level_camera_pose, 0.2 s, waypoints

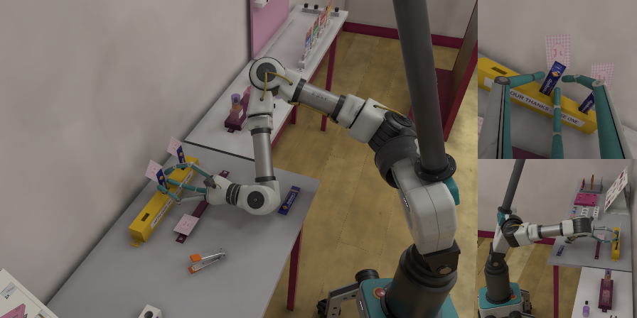R -243 862 861, -92 9 39, 40 2 92, 34, tips 0 -36 200, 15 9 200, -15 8 200. Base. Camera 947, -3 68 74, 100 4 0
R439715465408509539540502592034t500500500i500500500m500500500 B500500500

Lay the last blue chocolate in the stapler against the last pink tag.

R443714463409509540541503591034i500500501
